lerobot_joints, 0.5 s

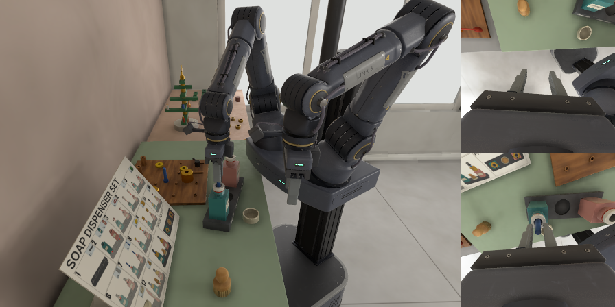R joints -49 43 -19 94 -5 56 80, 420 31 186, 0 0 -100, -69 -73 0, 21. L joints -3 4 -5 105 -21 71 -35, 382 294 281, 0 0 -100, -63 -78 0, 46. Torso joints 519. Base. Camera 768 644 672, -47 -73 -50, -84 54 0
{"right_j1.pos": -49.0, "right_j2.pos": 42.6, "right_j3.pos": -19.0, "right_j4.pos": 94.1, "right_j5.pos": -4.5, "right_j6.pos": 56.2, "right_j7.pos": 79.7, "right_grip.pos": 19, "left_j1.pos": -2.5, "left_j2.pos": 4.5, "left_j3.pos": -5.1, "left_j4.pos": 105.0, "left_j5.pos": -20.7, "left_j6.pos": 70.8, "left_j7.pos": -34.6, "left_grip.pos": 42, "t1.pos": 519.3, "forward.pos": 0.0, "left.pos": 0.0, "turn_left.pos": 0.0}

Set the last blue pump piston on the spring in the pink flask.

{"right_j1.pos": -46.9, "right_j2.pos": 33.3, "right_j3.pos": -20.9, "right_j4.pos": 91.2, "right_j5.pos": -6.7, "right_j6.pos": 67.1, "right_j7.pos": 74.7, "right_grip.pos": 24, "left_j1.pos": -2.5, "left_j2.pos": 4.5, "left_j3.pos": -5.1, "left_j4.pos": 104.9, "left_j5.pos": -20.7, "left_j6.pos": 70.8, "left_j7.pos": -34.6, "left_grip.pos": 42, "t1.pos": 519.3, "forward.pos": 0.0, "left.pos": 0.0, "turn_left.pos": 0.0}
